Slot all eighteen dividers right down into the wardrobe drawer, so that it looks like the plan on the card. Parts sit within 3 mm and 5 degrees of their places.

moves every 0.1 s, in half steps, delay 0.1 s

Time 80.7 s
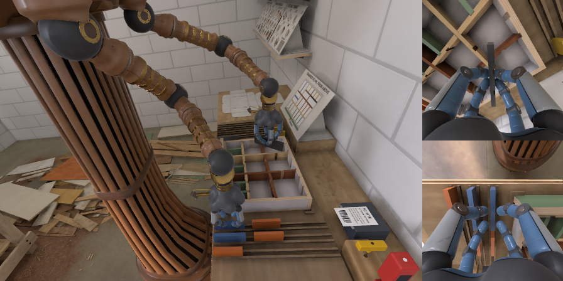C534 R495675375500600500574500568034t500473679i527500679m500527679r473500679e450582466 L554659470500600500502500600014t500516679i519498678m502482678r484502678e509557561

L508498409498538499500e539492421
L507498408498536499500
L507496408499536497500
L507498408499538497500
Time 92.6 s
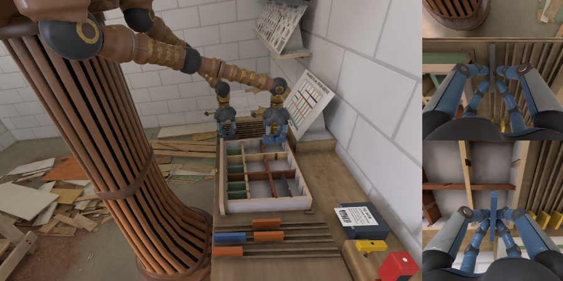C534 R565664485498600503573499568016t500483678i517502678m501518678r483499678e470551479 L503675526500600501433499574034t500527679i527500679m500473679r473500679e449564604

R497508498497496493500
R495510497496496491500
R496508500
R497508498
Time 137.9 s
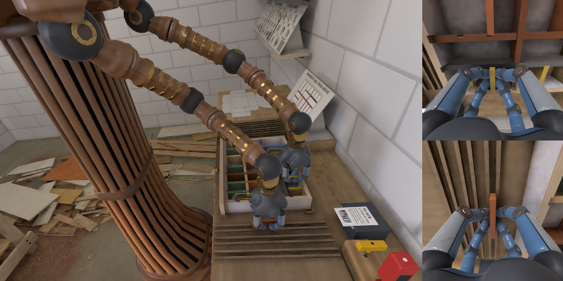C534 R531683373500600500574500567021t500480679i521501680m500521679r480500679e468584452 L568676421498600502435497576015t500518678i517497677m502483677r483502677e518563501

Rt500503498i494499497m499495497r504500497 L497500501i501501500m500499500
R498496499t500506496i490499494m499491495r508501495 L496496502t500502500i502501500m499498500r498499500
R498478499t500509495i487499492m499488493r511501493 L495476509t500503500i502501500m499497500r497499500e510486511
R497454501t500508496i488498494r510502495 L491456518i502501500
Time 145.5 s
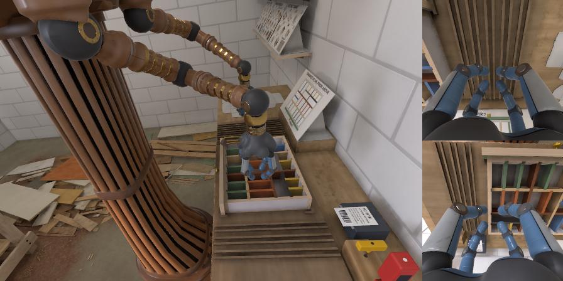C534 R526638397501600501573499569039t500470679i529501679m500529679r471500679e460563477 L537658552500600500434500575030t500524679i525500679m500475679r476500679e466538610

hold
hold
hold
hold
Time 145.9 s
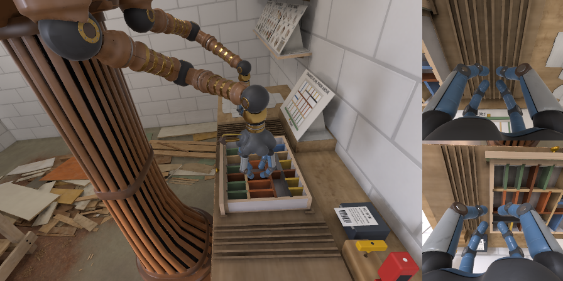C534 R525635395500600500573500569040t500470679i529501679m500530679r471500679e461562477 L537658552500600500434500575030t500524679i525500679m500475679r476500679e465538610

hold
R498500496
R496500495
hold
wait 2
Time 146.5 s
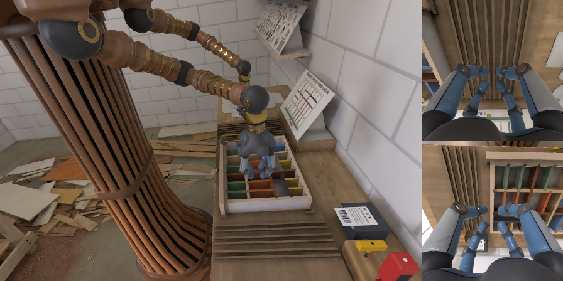C534 R525636395500600500573500569040t500470679i529501679m500530679r471500679e461563477 L537658552500600500434500575030t500524679i525500679m500475679r476500679e465538610

hold
hold
hold
hold
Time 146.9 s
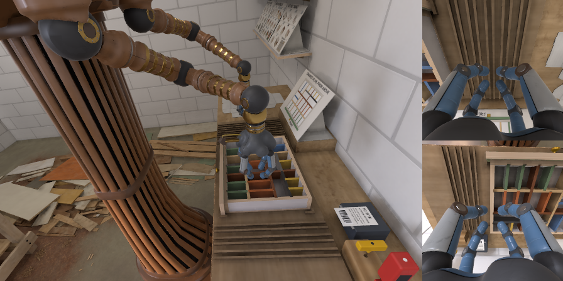C534 R525636395500600500573500569040t500470679i529501679m500530679r471500679e461563477 L537658552500600500434500575030t500524679i525500679m500475679r476500679e465538610

hold
hold
hold
hold
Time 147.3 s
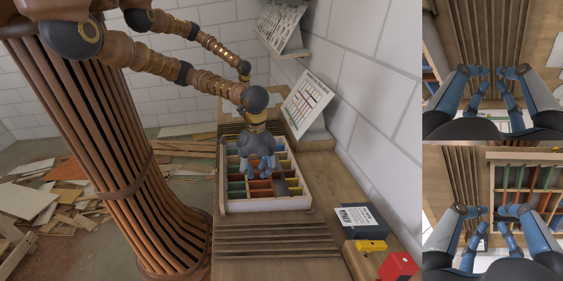C534 R525636395500600500573500569040t500470679i529501679m500530679r471500679e461563477 L537658552500600500434500575030t500524679i525500679m500475679r476500679e465538610

done
